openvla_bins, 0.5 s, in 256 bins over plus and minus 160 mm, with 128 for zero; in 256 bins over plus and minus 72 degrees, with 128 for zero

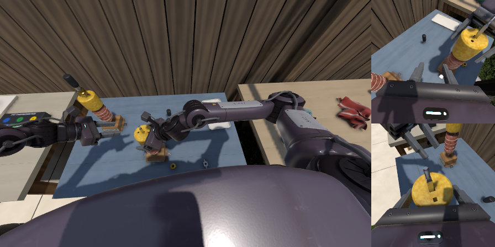R -178 57 537, -73 20 66, 23 -84 50, 98. L -309 23 538, 58 -4 82, 61 68 -40, 47. Base. Camera 741, 0 -51 -86

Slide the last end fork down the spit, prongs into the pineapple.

185 134 112 128 127 126 228 129 128 128 128 128 128 109 128 128 128
